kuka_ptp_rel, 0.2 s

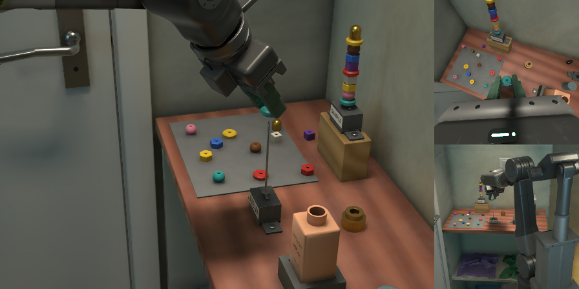R joints -12 22 82 -7 41 13, 645 40 1040, 57 4 -82, 6 -100 0, 23. Torso joints 359. Camera 121 -592 1468, 49 70 -51, 82 -57 0

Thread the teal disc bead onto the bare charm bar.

PTP_REL {A1 0.12, A2 -0.03, A3 0.18, A4 0.08, A5 -0.17, A6 -0.14}
GRIP(20.4)
